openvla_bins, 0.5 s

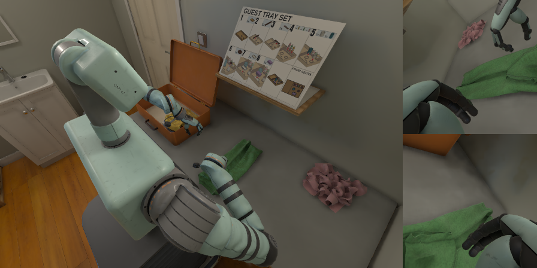R 89 167 858, 7 69 72, 48 -66 58, 32, tips 12 17 105, 18 61 105, 3 62 105. L -38 -3 931, 7 69 72, -100 0 9, 30, tips 12 -18 104, 18 -61 105, 3 -61 105. Base. Camera 836, -7 -69 -72

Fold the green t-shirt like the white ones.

167 161 86 127 122 121 98 128 128 128 128 128 128 128 128 128 128 128 127 128 128 128 94 128 128 128 128 128 128 128 128 128 128 128 128
